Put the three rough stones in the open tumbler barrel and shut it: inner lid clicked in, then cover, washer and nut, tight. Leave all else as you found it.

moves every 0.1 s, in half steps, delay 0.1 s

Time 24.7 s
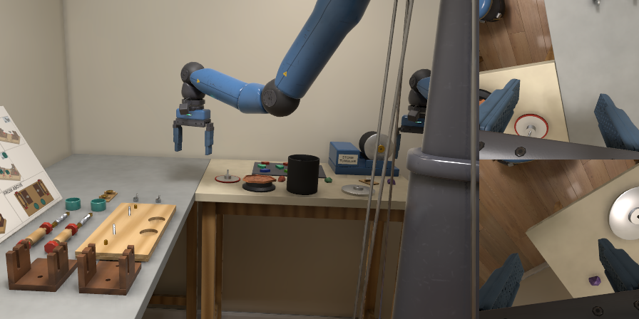C513 R635571572500600500408500538094e653524495 L466571576500600500408500538094e526522524

hold
R500494500 L500494500
R500480500e500482500 L500480500e500482500
R500464500e500464500 L500464500e500464500
R500456500e500456500 L501456498e500456500
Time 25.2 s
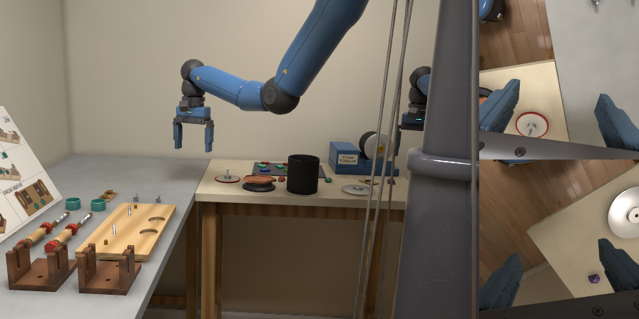C513 R635567572500600500408500538094e653523495 L466567576500600500408500538094e526521524

R501460498e500458500 L501460498e501458498
R501472498e501468498 L501472498e500468500
hold
L500500500
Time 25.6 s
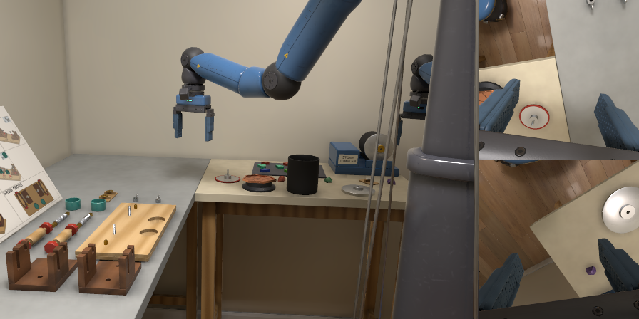C513 R635560572500600500408500538094e653514495 L466560575500600500408500538094e526512524

hold
hold
hold
B501501501
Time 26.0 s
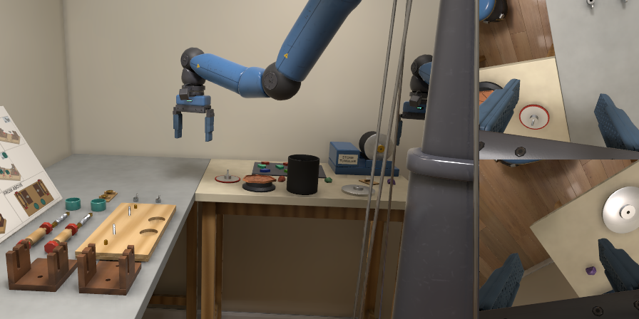C513 R635560572500600500408500538094e653514495 L466560576500600500408500538094e526512524

B504506510
B510514524
B517524540
B522532552
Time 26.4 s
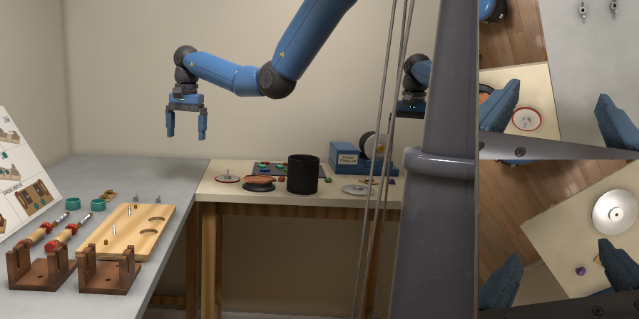C513 R627560577499600501406499533094e649514500 L459559572499600500406499533094e522512524

R490502509 B525538562
B526541566
B526542567
B525539563
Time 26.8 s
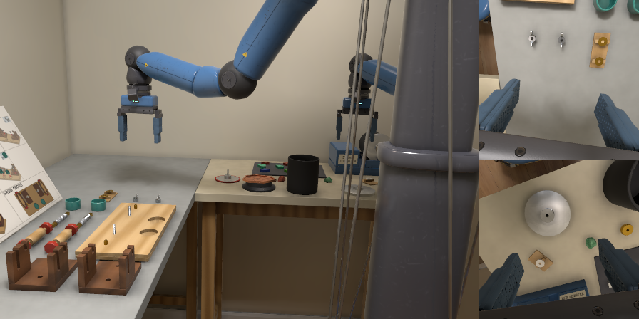C513 R589560597500600500401500515094e629514522 L425561559500600500401500515094e499512523

B521533555
B517525544
B512517531
B506508515
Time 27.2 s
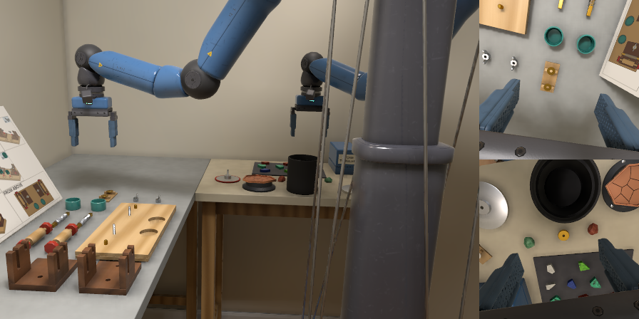C513 R556560605501600500400501499094e605514540 L400561542501600500400501499094e477512518

hold
hold
hold
hold
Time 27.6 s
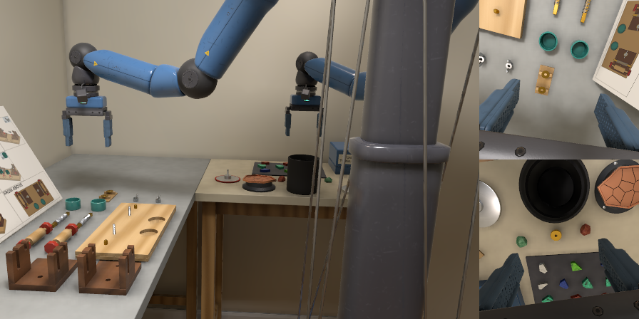C513 R555560605500600500400500497094e602514542 L399560540500600500400500497094e475512517

hold
hold
hold
hold
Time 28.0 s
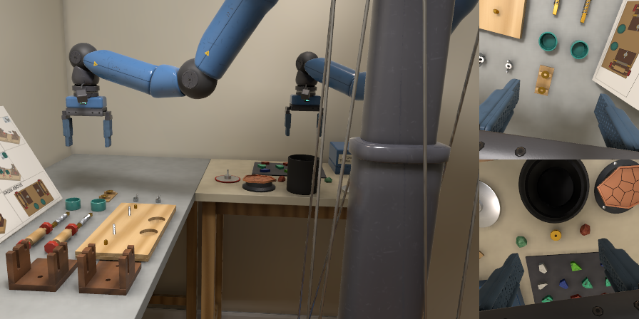C513 R554560605500600500400500497094e602514542 L398561540500600500400500497094e475512517

hold
R518518504500492500460
R533540510500482500500
R545558516500474500500
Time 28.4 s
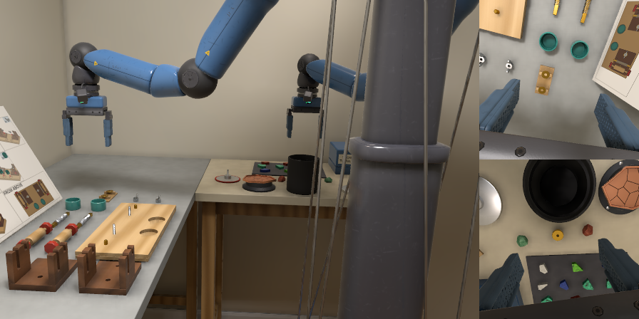C513 R557563606500600500400500493094e602514542 L399560540500600500400500497094e475512517

R555568518500468500500
R559574520500466500500
R562574519502466501500
R560572518502468501500
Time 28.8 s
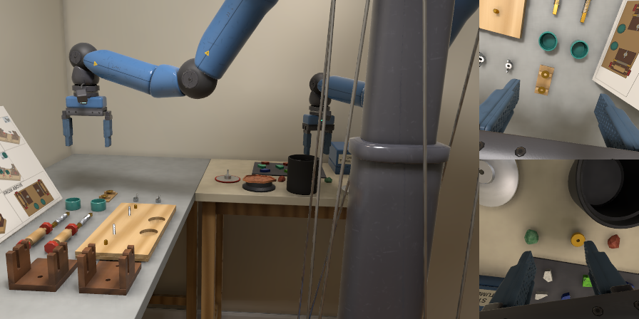C513 R569578610500600499405500469055e608516541 L399560540500600500400500497094e475512517

R555566518500470500500
R542552514500474500500
R528534510503482499500
R515516505
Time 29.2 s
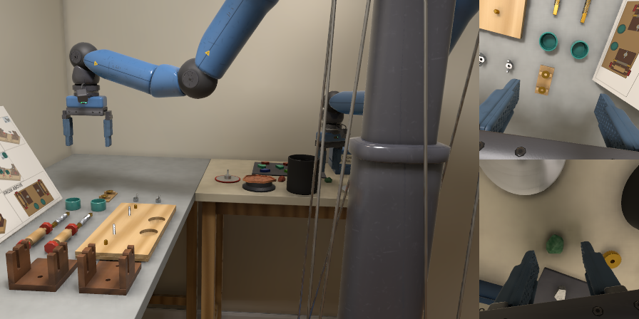C513 R580592613500600500414499449054e612517542 L399560540500600500400500497094e475512517

R504504500500498500500
hold
hold
hold
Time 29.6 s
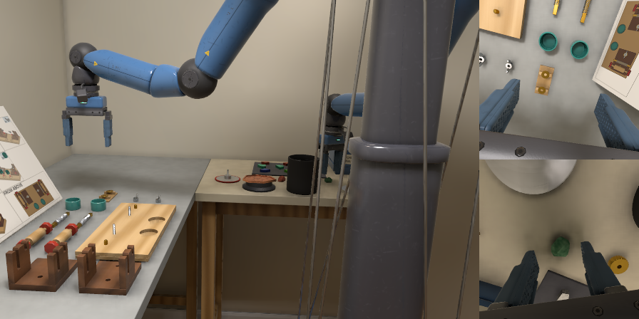C513 R581593614500600500415500447054e613517543 L399560540500600500400500497094e475512517

hold
R498520499
R496540500
R497538501
R498526499
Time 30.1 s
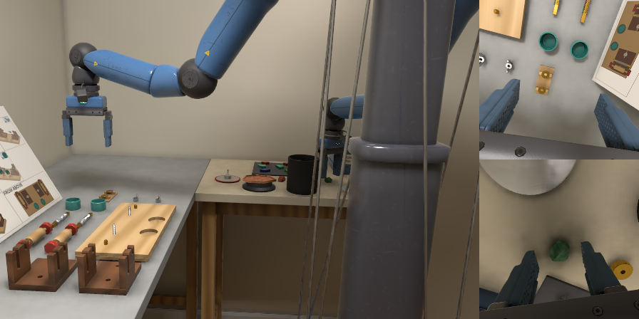C513 R580598614500600500415500448054e612516544 L399560540500600500400500497094e475512517

R501514498
hold
hold
R500498500500500500460
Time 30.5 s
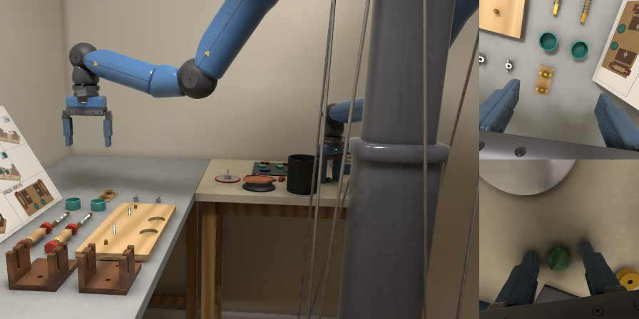C513 R580601614500600500415500448054e611515545 L399560540500600500400500497094e475512517

R500498500500500500460
R500500500500500500460
hold
hold
hold
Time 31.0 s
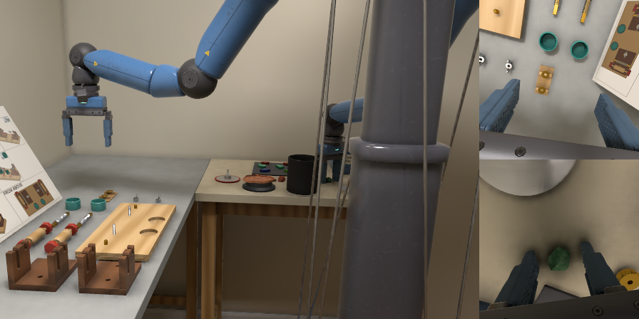C513 R580601614500600500415500448054e611515545 L399560540500600500400500497094e475512517

R500498500500500500460
R500498500500500500464
hold
hold
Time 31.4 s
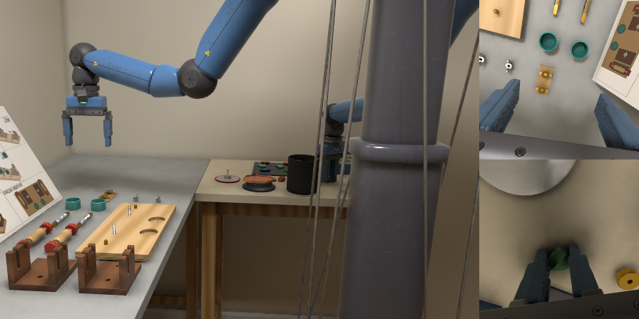C513 R580601614500600500415500448027e611515545 L399560540500600500400500497094e475512517

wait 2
R497472497
R494442495
R487420485
R478406475
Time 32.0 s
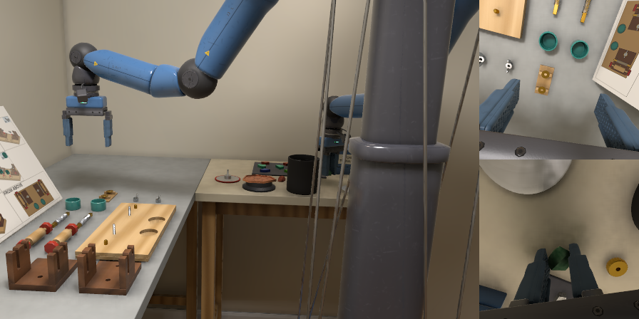C513 R579593613500600500415500448027e612516543 L399560540500600500400500497094e475512517

R472404470
R463410464
R448438449
R433468433
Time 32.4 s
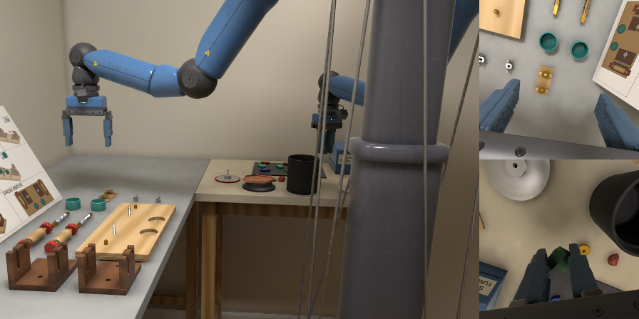C513 R572573606500600501415500448027e612519537 L399560540500600500400500497094e475512517

R429486424
R430496427
R445500443
R462500461
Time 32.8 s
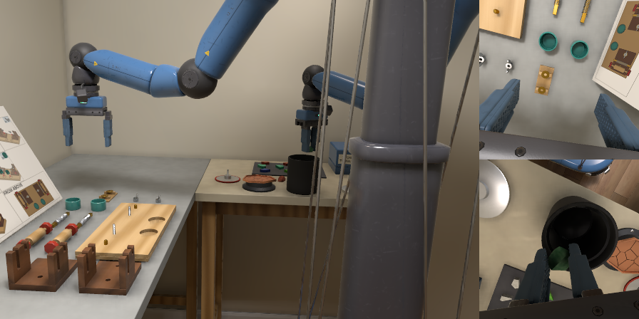C513 R557570590500600500415500448027e609520530 L399560540500600500400500497094e475512517

R482500481
hold
hold
hold
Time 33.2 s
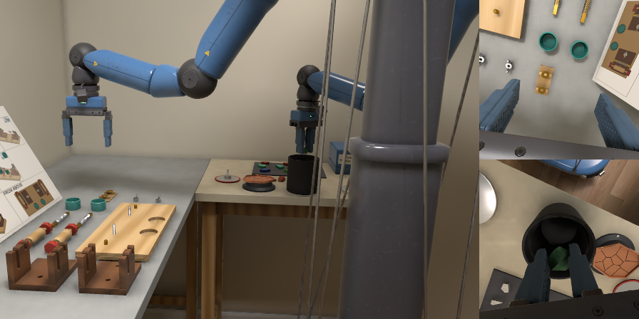C513 R553570586500600500415500448027e608521528 L399560540500600500400500497094e475512517

R502518495
R504540491
R503560493
R502570496
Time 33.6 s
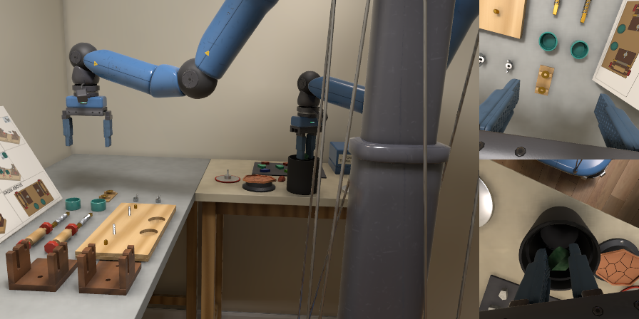C513 R554576585500600500415500448027e609521528 L399560540500600500400500497094e475512517

R503568499
R502560501
R500546500
R500530500500500500510
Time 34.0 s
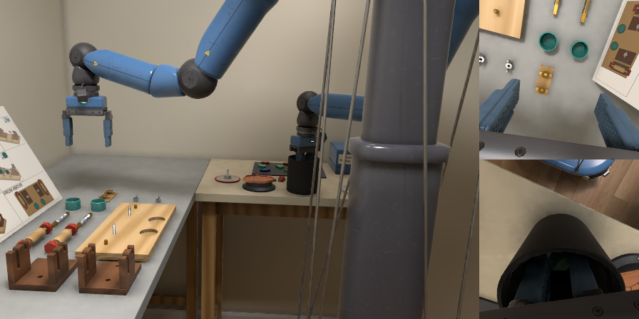C513 R554591585500600500415500448027e609521528 L399560540500600500400500497094e475512517

R500514500500500500508
hold
hold
hold
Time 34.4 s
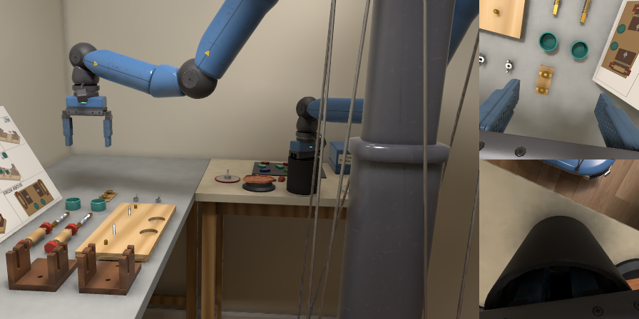C513 R554594585500600500415500448031e608521528 L399560540500600500400500497094e475512517

hold
hold
hold
R500474500 L523504512500500500460
R500444500 L550510525500502500500
